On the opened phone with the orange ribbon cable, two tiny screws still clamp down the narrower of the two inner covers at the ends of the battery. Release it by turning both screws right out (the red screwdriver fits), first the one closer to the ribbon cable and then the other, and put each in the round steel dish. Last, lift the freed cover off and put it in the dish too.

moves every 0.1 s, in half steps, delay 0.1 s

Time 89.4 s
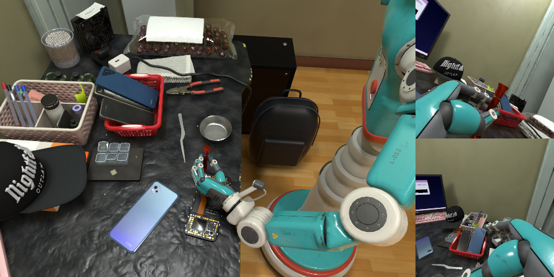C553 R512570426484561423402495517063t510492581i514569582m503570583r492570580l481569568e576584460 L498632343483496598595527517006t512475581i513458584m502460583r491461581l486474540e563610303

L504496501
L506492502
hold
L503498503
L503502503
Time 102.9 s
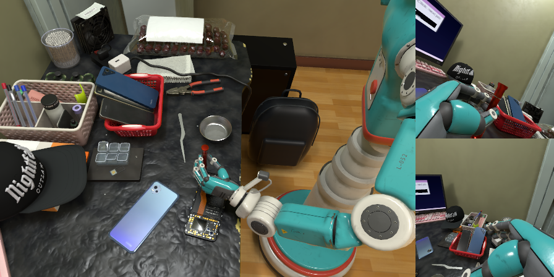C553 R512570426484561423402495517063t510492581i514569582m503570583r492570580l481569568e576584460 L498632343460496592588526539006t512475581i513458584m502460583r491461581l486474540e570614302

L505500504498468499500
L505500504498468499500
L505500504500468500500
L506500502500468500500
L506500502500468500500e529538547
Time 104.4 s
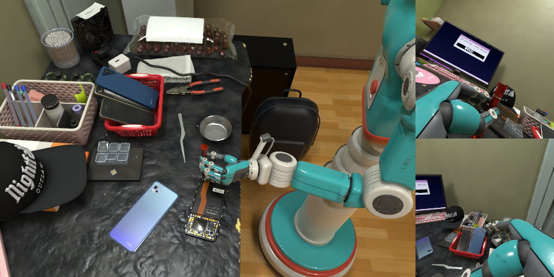C553 R512570426484561423402495517063t510492581i514569582m503570583r492570580l481569568e576584460 L498632345409497542540526588006t513475581i513458584m502460583r491461581l486474540e586634330

L503500503500468500500e483504528
L501500503500468500500e479504526
L501500503500468500500e477502528
L501500503500468500500e475500527
L501500503502468501500e470500527
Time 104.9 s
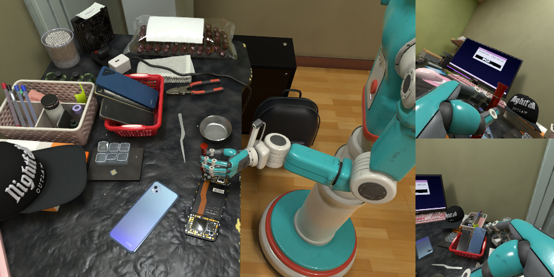C553 R512570426484561423402495517063t510492581i514569582m503570583r492570580l481569568e576584460 L498632345401497514512527596006t513475581i513458584m502460583r491461581l486474540e581634336

L501500503500468500500e469498527
L499500502500468500500e466496528
L499500502500468500500e464492527
L499500502500468500500e461490528
L499500502500470500500
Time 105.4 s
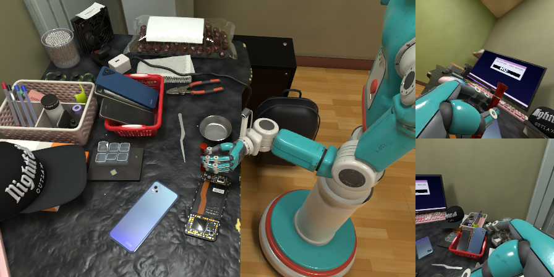C553 R512570426484561423402495517063t510492581i514569582m503570583r492570580l481569568e576584460 L497632345401497484484527595006t513475581i513458584m502460583r491461581l486474540e573633343

L500500500502482501500e475492516
hold
hold
L503500497500500500500
L503498499
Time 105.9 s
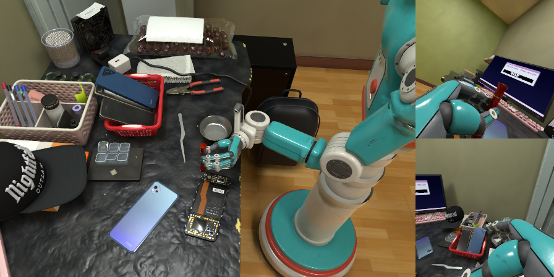C553 R512570426484561423402495517063t510492581i514569582m503570583r492570580l481569568e576584460 L497632345403497477476526594006t513475581i513458584m502460583r491461581l486474540e570632345

L501492498
L501488496502502501500
L505486493502512501500e505502476
L507488492500526500500
L505492491499546502500
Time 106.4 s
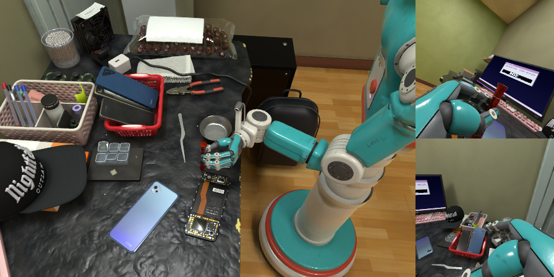C553 R512570426484561423402495517063t510492581i514569582m503570583r492570580l481569568e576584460 L498630345401497486485526595006t512475581i513458584m502460583r491461581l486474540e573633340

L504494489499560502500
L502496488500570500500
L502498488500576500500
L502498490500580500500
L499498491500580500500e482436401
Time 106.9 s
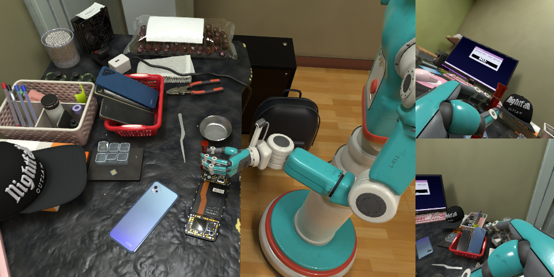C553 R512570426484561423402495517063t510492581i514569582m503570583r492570580l481569568e576584460 L498629344413496548546526585006t512475581i513458584m502460583r491461581l486474540e579627314

L497500490499580502500e463428417
L495502490500578500500e448426440
L495502492501576498500
L495502492500570500500
L496502494500558500500
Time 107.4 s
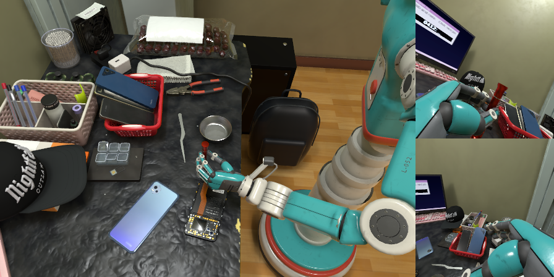C553 R512570426484561423402495517063t510492581i514569582m503570583r492570580l481569568e576584460 L498630343459496591587527541006t512475581i513458584m502460583r491461581l486474540e566610300

L499504497501542498500
L502504501501524498500
L503504503
L504504501
L504506501
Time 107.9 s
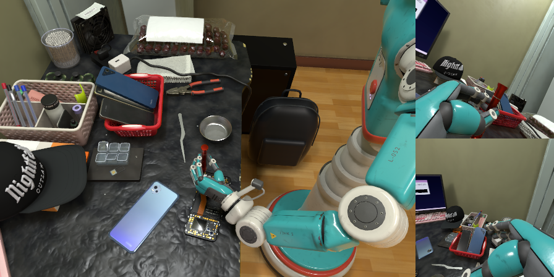C553 R512570426484561423402495517063t510492581i514569582m503570583r492570580l481569568e576584460 L498632343484497599595526517006t512475581i513458584m502460583r491461581l486474540e561609302

hold
hold
hold
L503494503
L505490504
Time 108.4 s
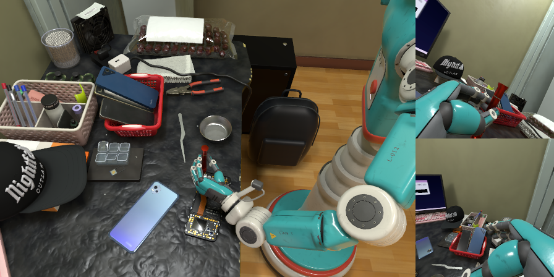C553 R512570426484561423402495517063t510492581i514569582m503570583r492570580l481569568e576584460 L498632343483497599595526517006t512475581i513458584m502460583r491461581l486474540e561609303

hold
L504498501
L502504501
L502504501500498500500
L504502501500486500500
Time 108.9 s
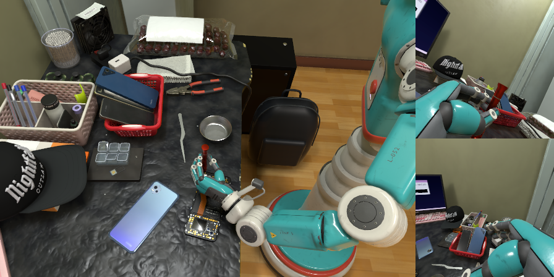C553 R512570426484561423402495517063t510492581i514569582m503570583r492570580l481569568e576584460 L498632343483496598595526517006t512475581i513458584m502460583r491461581l486474540e561609303

L506500502500474500500
L507500503500470500500
L507500505500468500500
L505500504500468500500
L506500502500468500500
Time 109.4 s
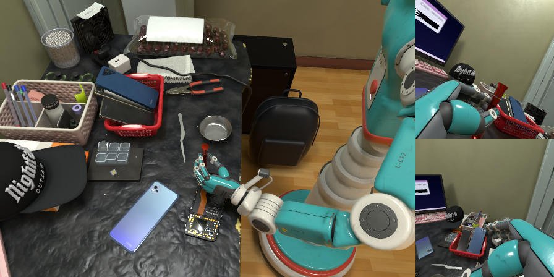C553 R512570426484561423402495517063t510492581i514569582m503570583r492570580l481569568e576584460 L498632344455496589586526544006t512475581i513458584m502460583r491461581l486474540e568612302

L506500502500468500500
L506500502500468500500
L505500504500468500500
L505500504500468500500
L505500504500468500500e520532531
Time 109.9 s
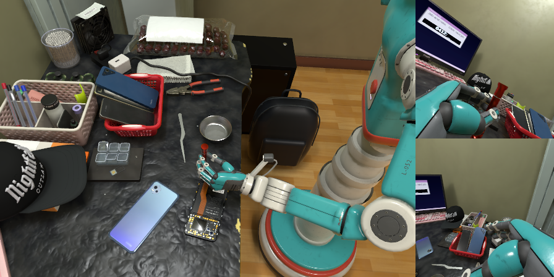C553 R512570426484561423402495517063t510492581i514569582m503570583r492570580l481569568e576584460 L498632344432496573570526567006t513475581i513458584m502460583r491461581l486474540e576621307

L506500502500468500500
L506500502500466500500
L503500503501468498500
L503500503499482497500
hold
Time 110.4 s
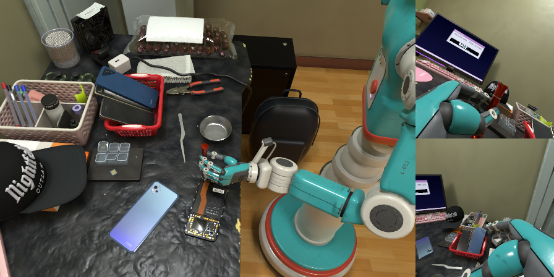C553 R512570426484561423402495517063t510492581i514569582m503570583r492570580l481569568e576584460 L498633345417497556553526581006t512475581i513458584m502460583r491461581l486474540e580627315

L501500498500498500500
hold
hold
L503494499
L503490499
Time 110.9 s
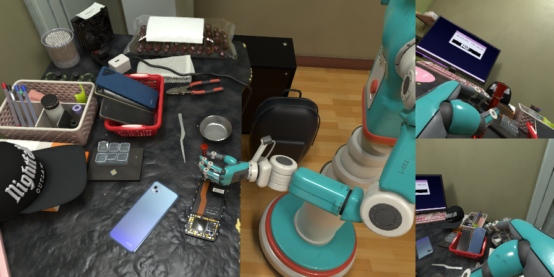C553 R512570426484561423402495517063t510492581i514569582m503570583r492570580l481569568e576584460 L498632344416497555552526581006t512475581i513458584m502460583r491461581l486474540e580627315

hold
L501498498
L501502498
L503504499
L502504501
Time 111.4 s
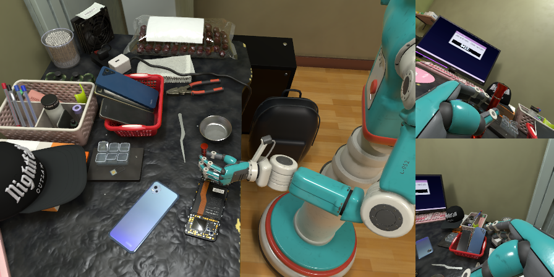C553 R512570426484561423402495517063t510492581i514569582m503570583r492570580l481569568e576584460 L498632344416497555552526581006t512475581i513458584m502460583r491461581l486474540e580627315

hold
hold
L503500499
L503500499500498500500
L504500500500488500500
L504500501500476500500
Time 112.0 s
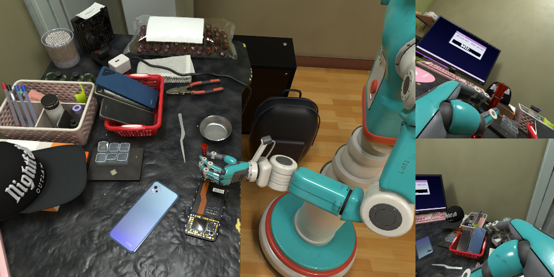C553 R512570426484561423402495517063t510492581i514569582m503570583r492570580l481569568e576584460 L498632344416497554551526582006t512475581i513458584m502460583r491461581l486474540e580628316

L503500503500468500500
L503500503500468500500
L503500503500468500500
L503500503500468500500
L503500503500468500500
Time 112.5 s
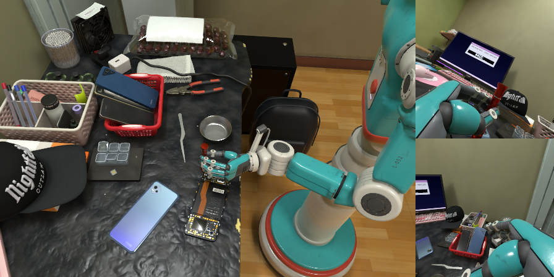C553 R512570426484561423402495517063t510492581i514569582m503570583r492570580l481569568e576584460 L498632345404497529527526593006t512475581i513458584m502460583r491461581l486474540e581633328

L501500503500468500500
L501500503500466500500e475502538
L501500503500466500500e468498528
L499500502500468500500
L499500502500468500500e465494530
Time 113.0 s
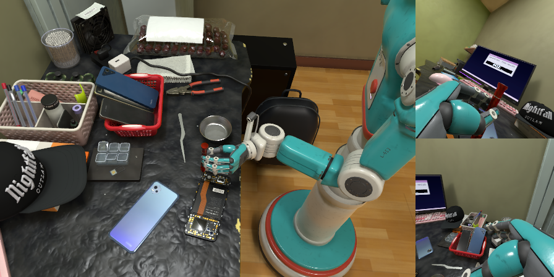C553 R512570426484561423402495517063t510492581i514569582m503570583r492570580l481569568e576584460 L498632345400497496496526596006t512475581i513458584m502460583r491461581l486474540e575634338

L500500500500468500500e460492526
L500500500500470500500
L502500501501482498500e476492519
L503500499
L501500496502498501500
